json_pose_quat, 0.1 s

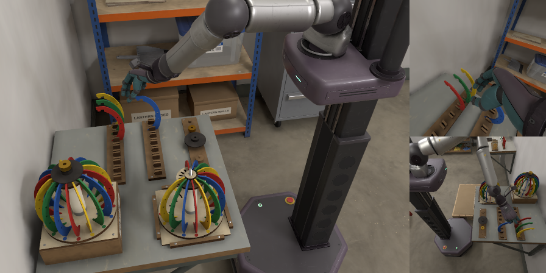R 636 -185 193, 49 7 -87, 28 -96 8, 18, tips 15 31 125, 24 64 125, 6 63 125, -10 40 66, -22 39 59. Base. Camera 593 923 991, -15 -72 -67, -98 19 1
{"arm": {"position": [0.636, -0.185, 0.193], "rotation": [0.001, 0.955, 0.146, 0.259], "gripper": 0.018, "thumb": [0.015, 0.031, 0.125], "index": [0.024, 0.064, 0.125], "middle": [0.006, 0.063, 0.125], "ring": [-0.010, 0.040, 0.066], "little": [-0.022, 0.039, 0.059]}, "base": [0.000, 0.000, 0.000]}

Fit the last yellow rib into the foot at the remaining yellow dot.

{"arm": {"position": [0.667, -0.230, 0.183], "rotation": [0.030, 0.966, 0.014, 0.258], "middle": [0.006, 0.064, 0.125], "ring": [-0.010, 0.040, 0.065], "little": [-0.021, 0.039, 0.059]}}
